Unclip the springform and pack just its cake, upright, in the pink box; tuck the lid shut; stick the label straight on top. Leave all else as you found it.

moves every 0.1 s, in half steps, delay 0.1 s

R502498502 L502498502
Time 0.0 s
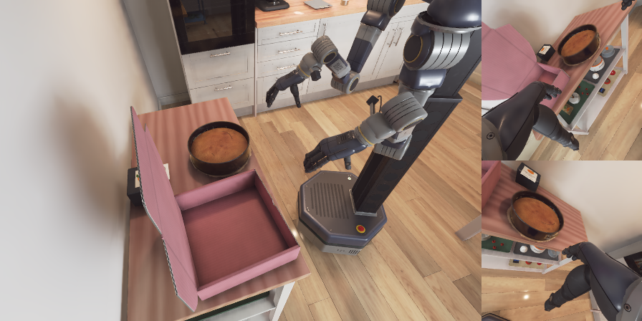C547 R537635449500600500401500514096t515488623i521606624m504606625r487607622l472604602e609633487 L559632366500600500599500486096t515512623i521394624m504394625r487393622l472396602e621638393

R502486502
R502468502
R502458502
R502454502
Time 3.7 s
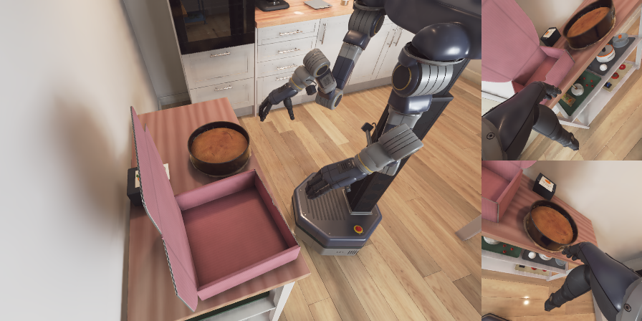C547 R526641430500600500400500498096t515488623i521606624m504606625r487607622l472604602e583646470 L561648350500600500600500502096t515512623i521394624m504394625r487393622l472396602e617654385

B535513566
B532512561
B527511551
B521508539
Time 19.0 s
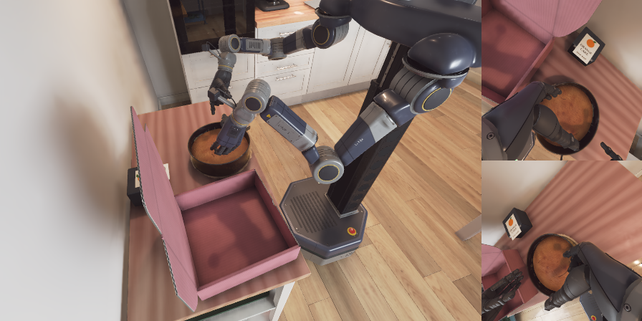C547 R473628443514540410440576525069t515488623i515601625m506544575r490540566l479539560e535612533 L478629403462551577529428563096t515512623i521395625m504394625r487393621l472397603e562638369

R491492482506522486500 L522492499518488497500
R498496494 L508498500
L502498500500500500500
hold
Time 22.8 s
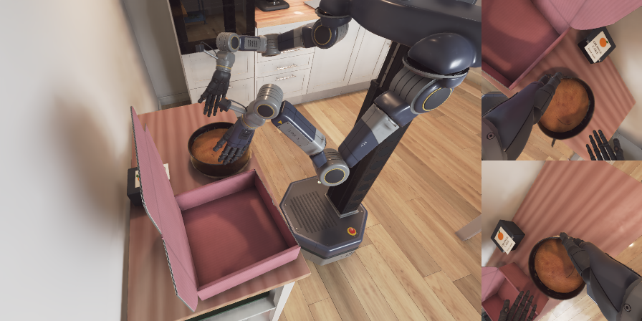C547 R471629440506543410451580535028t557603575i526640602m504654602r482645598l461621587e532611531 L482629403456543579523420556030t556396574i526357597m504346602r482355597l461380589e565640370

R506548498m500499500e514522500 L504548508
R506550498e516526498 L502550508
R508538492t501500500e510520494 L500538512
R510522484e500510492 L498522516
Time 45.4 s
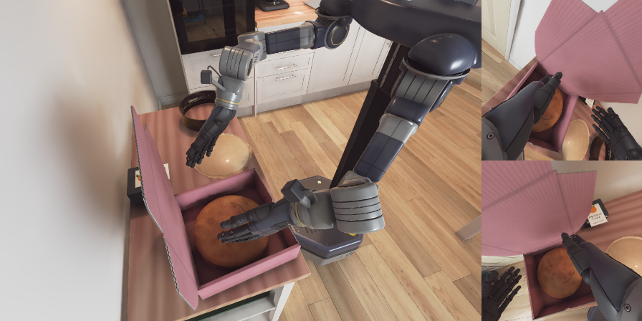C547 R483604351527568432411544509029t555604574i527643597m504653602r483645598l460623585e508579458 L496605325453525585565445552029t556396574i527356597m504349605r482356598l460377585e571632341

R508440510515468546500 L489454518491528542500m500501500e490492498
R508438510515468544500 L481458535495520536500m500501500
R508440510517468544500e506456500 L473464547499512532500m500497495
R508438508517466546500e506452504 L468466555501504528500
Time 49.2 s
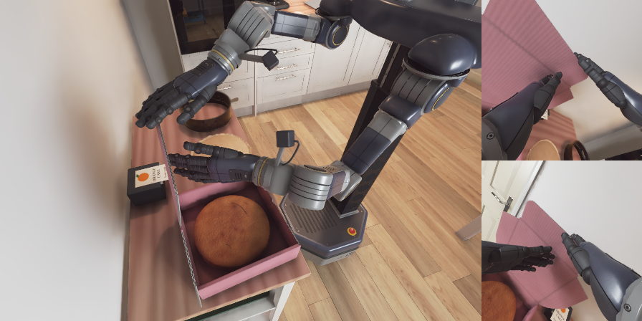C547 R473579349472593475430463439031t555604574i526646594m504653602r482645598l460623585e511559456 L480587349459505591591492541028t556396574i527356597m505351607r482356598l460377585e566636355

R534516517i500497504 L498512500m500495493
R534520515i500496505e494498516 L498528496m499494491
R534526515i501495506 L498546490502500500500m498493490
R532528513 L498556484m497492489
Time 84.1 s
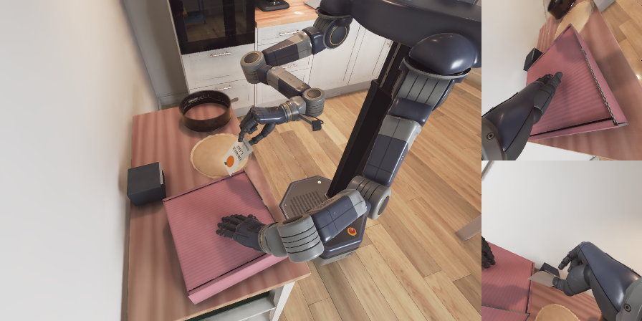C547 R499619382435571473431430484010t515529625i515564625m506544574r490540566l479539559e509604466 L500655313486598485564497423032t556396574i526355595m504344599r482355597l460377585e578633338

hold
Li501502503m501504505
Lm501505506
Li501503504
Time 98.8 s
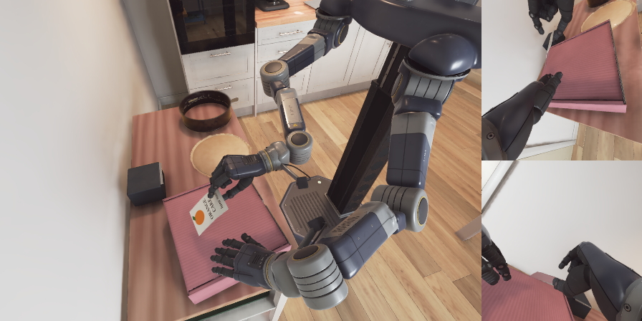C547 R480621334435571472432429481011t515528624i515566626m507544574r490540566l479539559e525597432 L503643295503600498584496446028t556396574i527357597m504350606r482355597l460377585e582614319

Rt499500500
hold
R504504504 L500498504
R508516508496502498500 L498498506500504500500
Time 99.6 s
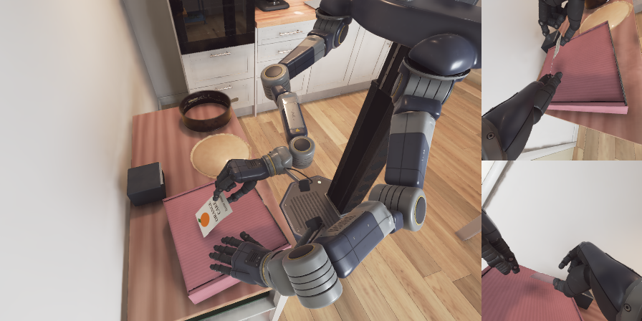C547 R484628335436570470430430487011t515528624i515566626m507544574r490540566l479539559e526602433 L501644297503600498582496443028t556396574i527357597m504350606r482355597l460377585e580614320

R516532510496502498500t501500501 L494500508498506502500
R514530510e508510498 L494500510498506502500
R514530510 L496502510500506500500
R512528508t500501500 L496502508500504500500
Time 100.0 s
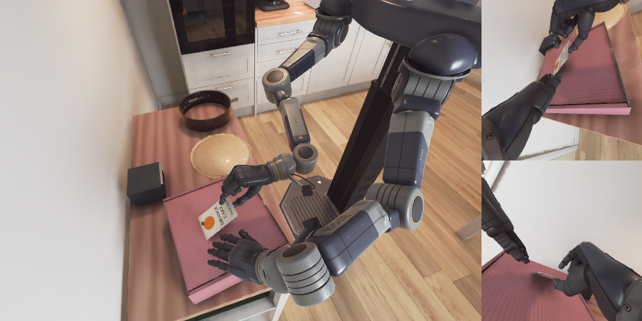C547 R487635337436570469429430489012t515528625i515566626m507544574r490540566l479539559e528605433 L500645298503600498579497439028t556396574i527357597m504350606r482355597l460377585e579613320

R512526508 L496502508500504500500
R510524508 L494502510500506500500
R508522506 L490502514498508500500
R506520504 L485506522496510502500
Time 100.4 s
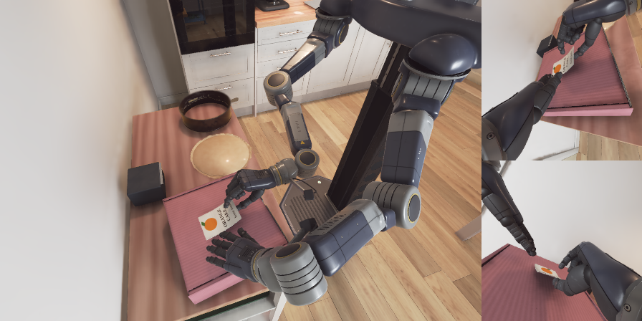C547 R489641338436570469429430489011t515528625i515566626m507544574r490540566l479539559e529608433 L498646300503600497576496436028t556396574i527357597m504350606r482355597l460377585e577612321

R504512504 L479512531496512504500
R502504502 L475516539496514504500
R502500502 L477518537494512506500
Rt500500499 L483516526494510506500
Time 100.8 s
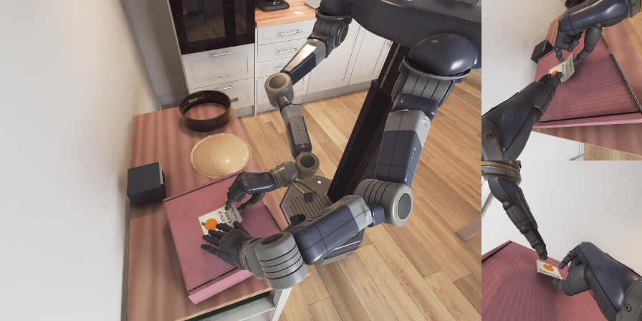C547 R489643338436570469429431489011t515529625i515566626m507544574r490540566l479539559e530609433 L492649307499600494570497429028t556396574i527357597m504350606r482355597l460377585e574615324

L491516518496506504500
L494518510496504502500
L498518506498502502500
Rt501499500 L502518504
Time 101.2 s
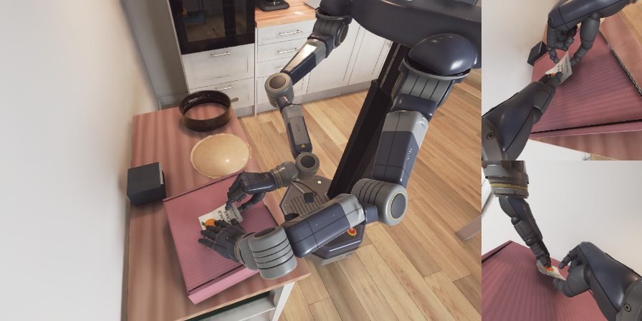C547 R489643338436570469429431489011t515529624i515566626m507544574r490540566l479539559e530609433 L490653309495600492568497426029t556396574i527357597m504348604r482355597l460377585e574617325

L502520502m500498497
L502520502
L502520502i500501501
Lm501500499
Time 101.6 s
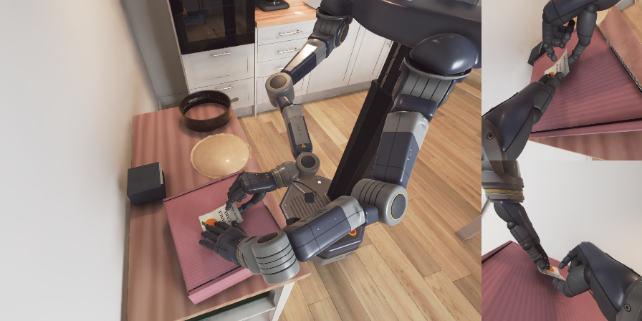C547 R489643338436570469429430489011t516528624i515566626m507544574r490540566l479539559e530609433 L490655309493600493568500426031t556396574i527356596m504344599r482355597l460377585e575618326

Rt500500501 Li500501502m501501500
Lm501502501
Lm501503502
Lm501503502
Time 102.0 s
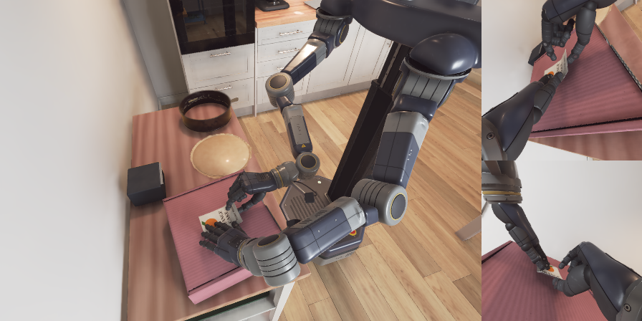C547 R489643338436570469429431489011t516528625i515566626m507544574r490540566l479539559e530609433 L490656309493600494568501426032t556396574i527355595m504344598r482355597l460377585e575618326

Lm501502501
R496498504 Li499502503m501502501
Lm501502500
Lm501501500
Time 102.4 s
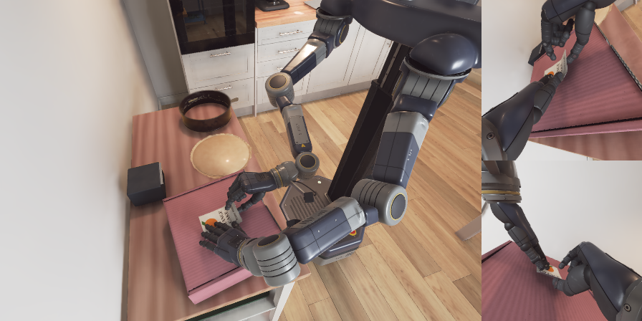C547 R489643338436570469429431489011t516528625i515566626m507544574r490540566l479539559e530609433 L490656309493600494568500426033t556396574i527355595m504343597r482355597l460377585e575618326

Li500503503m501500498
Li500504504m501504502
R500500502500500498500t500498500i500502500 Lm501506505
R500500502504500490500t500493500i500507500 L504510504m501504505
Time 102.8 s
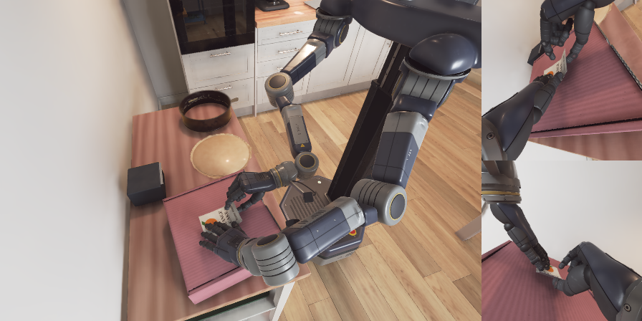C547 R489643338436571469429431489012t516528625i515566626m507544574r490540566l479539559e530609433 L490656309493600494568500426032t556396574i526355594m504344595r482355597l460377585e575618326

R498498502509500482500 L504512504496498492500i501504505m501504505
R500498502511500476500 Li501505506m501504506
R506500502509500474500 L504512502m501505507r501501501
R510500504509498478500e492484498 Li501506507m501505508
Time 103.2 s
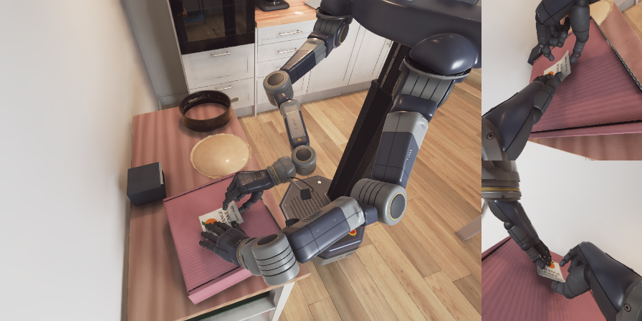C547 R489644338450583475418445484021t515522625i515572626m507544574r490540566l479539559e528607434 L490656309494600494568500427033t556396574i526355595m505343596r482355597l460377585e575618326

R514498508509498480500
R520496511506500486500 Li501506507m500506508r500501501
R528496515504502492500 Li501506507m500507509r500501501
R530492517 Li501507507
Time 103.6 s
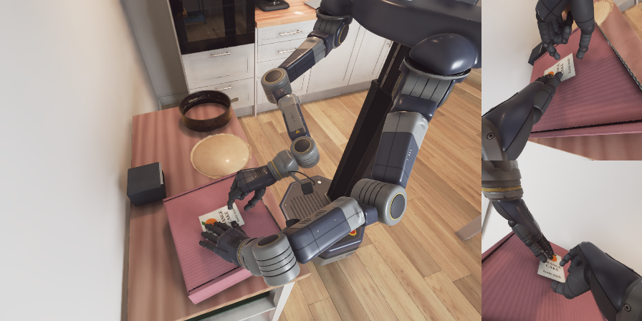C547 R495643341459589479412456482022t515521625i515572626m507544574r490540566l479539559e527605434 L490656309493600495568501427032t556396574i527355596m505343598r482355598l460377585e575618326

R528488515 L504514502i501506507m500508509
R518492509 Li501506507m500507508
Li501506507m500507508
Lr500499500
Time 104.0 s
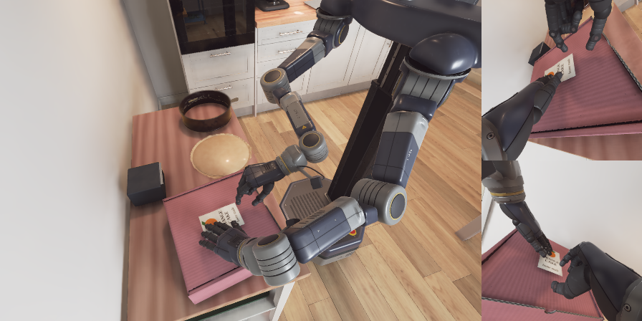C547 R499642342459589479412456482022t515521625i515572626m507544574r490540566l479539559e526606435 L490656309493600495568501427032t556396574i527356596m505344598r483356598l460377585e575618326

Lm500507508
L504514502494500490500i501507506m500507509
Lm500508509r500500499
R502490508t500494500i500506500 L504508502m500509510r500501500
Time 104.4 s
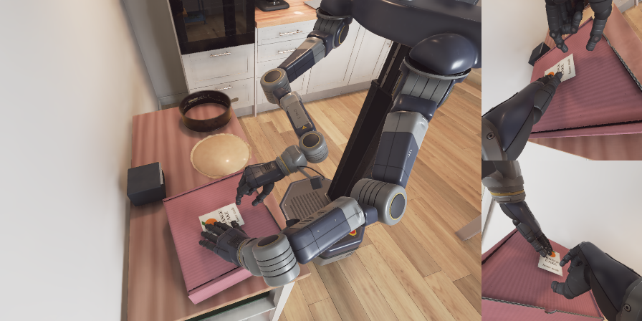C547 R499642342459589479412456482022t515521625i515573626m507544574r490540566l479539559e526606435 L490656309493600495568501427031t556396574i527357597m504344599r483355598l460377585e574618326

R507476522t500486500i500514500 L504496500492500492500i501506506m500510511r500500499e498488492
R507462542t500478500i500521500 L504484500490502494500i501507507m500510511
R506454562t500474499i500524499 L508474502488504498500
R502452578t500479498i500520498e458494559 L516470508486506502500i500503503
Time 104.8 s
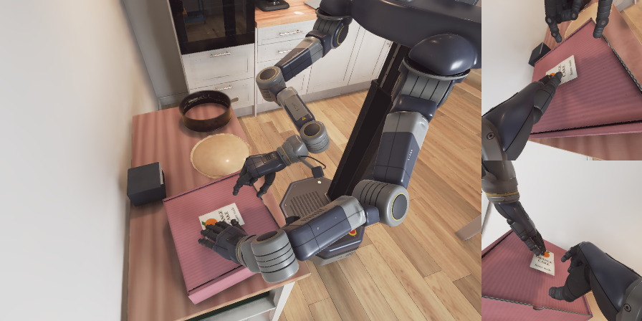C547 R500635350459589479412456482053t515500625i515594626m507544574r490540566l479539559e521606442 L490652309493599491567498426024t556396574i528364603m504352608r482355597l460377585e576617324

R500454586e458490563 L526474515486508508500i499496496m500505505
R498454588 L537482519488508508500i499494495m500495495
R497454590 L543498521i499494495m500493493
R496456588 L537512519i500496496
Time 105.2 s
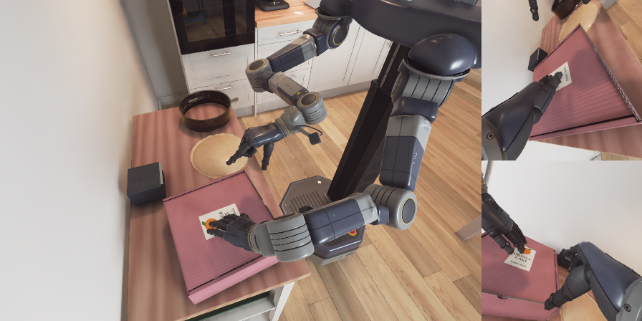C547 R499624369459589479412455482071t515488623i515605624m507544574r490540566l479539559e513605456 L497649312487598484563496423027t556396574i527358599m504351607r482355597l460377585e584623325

R496460580t500499500e478492559 L520522511m500496495
R496468560e483492546 L508524506
R499484530e491494524 L504522502
L502520502
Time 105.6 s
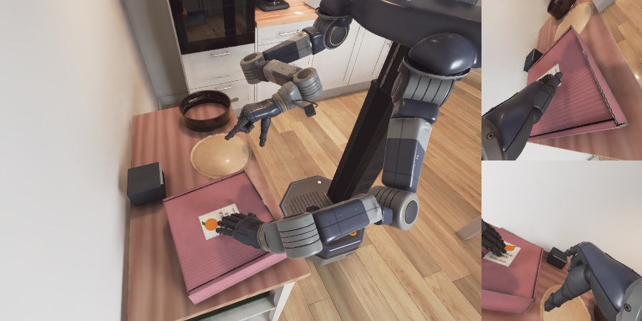C547 R498618382459589479412456482071t515487623i515605624m507544574r490540566l479539559e509603466 L500654313488598484564496423030t556396574i527356596m504346601r482355597l460377585e587627327

R502500502500500500500 L502518502
L502518502
Li501502503
Lm502503504
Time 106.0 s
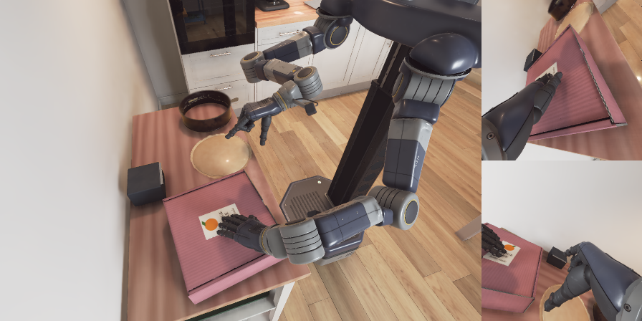C547 R499618382459589479412455481071t515488623i515605624m507544574r490540566l479539559e509603466 L500656313486598486564498423033t556396574i526354594m503343598r482355597l460377585e587628327

Li501504505
Lm502504505
L500504504i501505506m502505506
L500492502i501504505m503505507
L502480502i502504505m503505507
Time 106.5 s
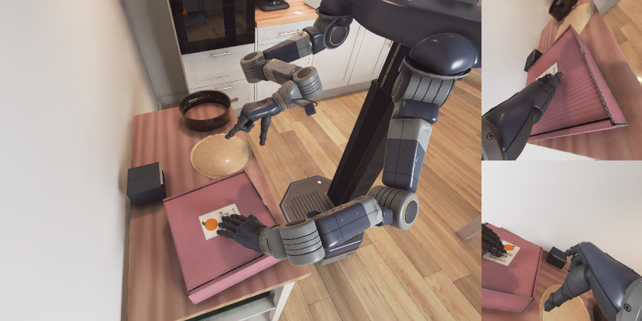C547 R499618382459589479412456481071t515488623i515605624m507544574r490540566l479539559e509603466 L500655314486598487564499423032t556396574i526355595m504345599r482355597l460377585e587628327

L508468500498498494500m502505506
R502498502 L522454493504494490500i500501501m501507507
L542444485512490486500i499499498m499500499
L557442480516486484500m499496496
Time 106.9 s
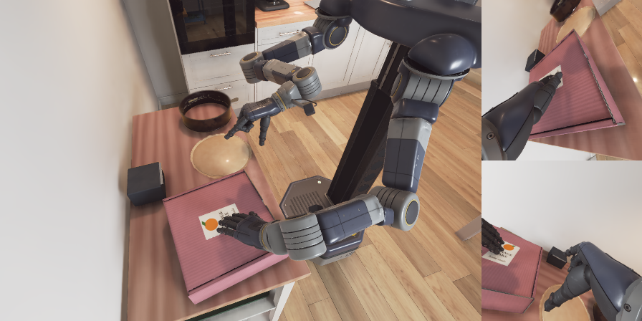C547 R498618382459589479412456481071t515488623i515605624m507544574r490540566l479539559e509603466 L503647312492599488566496425026t556396574i528359599m506352608r482355597l460377585e587624324

L565444476516482486500i499498498m498495494e521476475
L573448474510482490500
L583454472504480494500m499498497
L583460472502480498500m500497497e562494484
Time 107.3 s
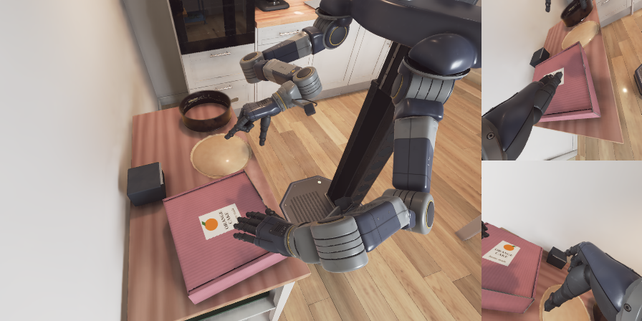C547 R498618382459589479412456481071t515488623i515605624m507544574r490540566l479539559e509603466 L522635305502600497576496436029t556396574i526356597m504349605r482355597l460377585e594621320

L577466474502482500500m500497497e571482478
L559474480500488500500m500498498e558482482
L528486493500494498500m500499498e526488491
hold
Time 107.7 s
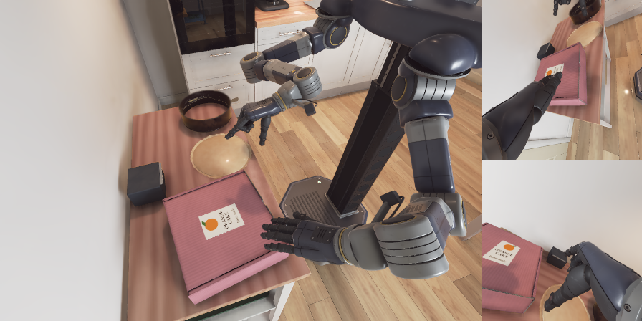C547 R499618382459589479412456481071t515488623i515605624m507544574r490540566l479539559e509603466 L534629301503600498582497443030t556396574i526356597m504346602r482355597l460377585e606618317

Lm500500499
L500500502m500501501
hold
hold
